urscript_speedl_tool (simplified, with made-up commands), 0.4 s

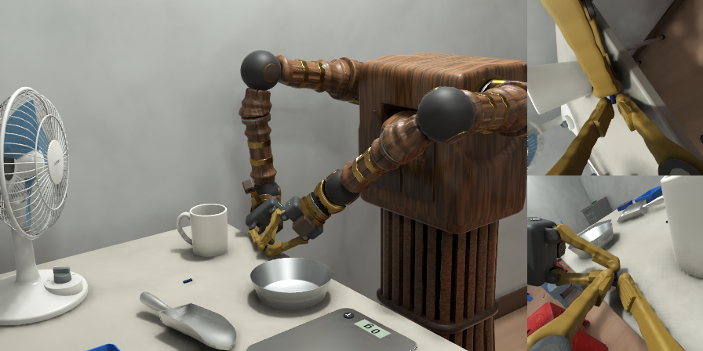R -20 546 1359, -3 19 -98, -76 64 14, 6. L -14 547 1323, -75 65 13, 66 75 6, 6. Camera 567, -1 28 96, 100 4 0

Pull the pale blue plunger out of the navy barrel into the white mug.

right: speedl(in_tool([0.025, -0.019, 0.017, 0.05, 0.00, 0.00]), a=5)
right: rq_move(255)
left: speedl(in_tool([0.011, 0.000, 0.000, 0.00, 0.08, -0.08]), a=5)
left: rq_move(251)
